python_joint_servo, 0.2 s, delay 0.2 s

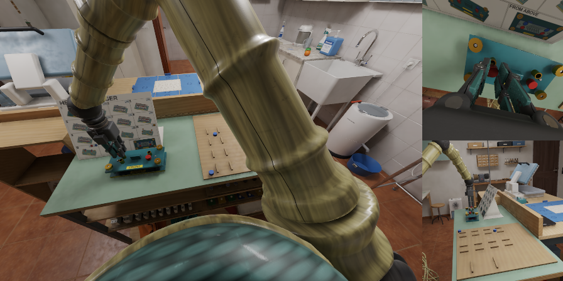R joints 139 -15 39 94 -22 -48 65, 646 229 114, -1 -1 -100, -19 -98 1, 20. Torso joints 607. Base. Head -19 46. Camera 126 -27 597, 66 -23 -71, -33 -94 0
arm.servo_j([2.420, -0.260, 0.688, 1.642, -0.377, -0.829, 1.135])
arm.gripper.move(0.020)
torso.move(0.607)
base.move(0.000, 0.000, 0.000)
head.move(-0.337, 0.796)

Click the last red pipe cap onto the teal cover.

arm.servo_j([2.419, -0.268, 0.699, 1.666, -0.389, -0.806, 1.163])
arm.gripper.move(0.010)
torso.move(0.608)
